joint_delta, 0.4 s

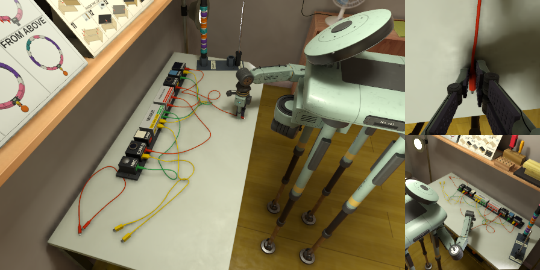R joints 109 94 -76 142 104 -95 -138, 457 -176 19, 0 1 -100, -13 -99 -1, 10. Torso joints 580. Base. Camera 333 874 984, 21 -65 -73, -95 -30 -1

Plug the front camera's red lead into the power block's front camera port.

R493520552482551480520490 B500500500
